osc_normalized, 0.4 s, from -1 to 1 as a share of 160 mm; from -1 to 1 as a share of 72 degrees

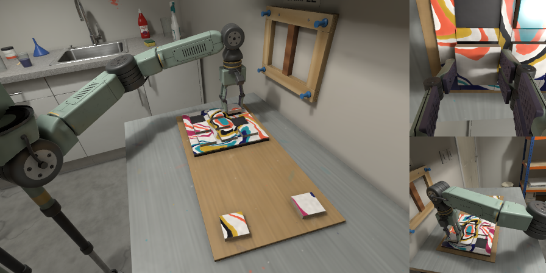R 833 191 56, 0 0 -100, -100 8 0, 53. Base. Camera 525 -485 459, 21 78 -60, 94 -32 -8

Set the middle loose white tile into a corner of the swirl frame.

[0.007, 0.000, -0.084, 0.000, 0.000, 0.000, 0.27, 0.000, 0.000, 0.000]
